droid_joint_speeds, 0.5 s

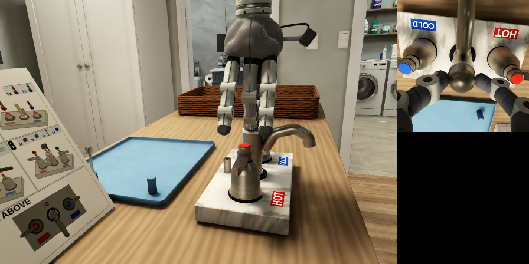R joints 28 9 35 131 -21 48 -98, 460 32 995, 0 0 -100, -15 99 -1, 32, tips 0 -30 176, 30 125 157, 0 25 178, -30 124 157. Torso joints 778. Base. Camera 327 537 1117, 43 -86 -28, -90 -43 -5

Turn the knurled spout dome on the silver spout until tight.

[-0.11, -0.02, -0.13, 0.00, 0.05, -0.01, 0.71, 0.90, 0.000, 0.025, -0.009, 0.000, -0.028, 0.021, 0.000, -0.035, -0.015, 0.000, -0.026, 0.019, 0.000, 0.000, 0.000, 0.000]
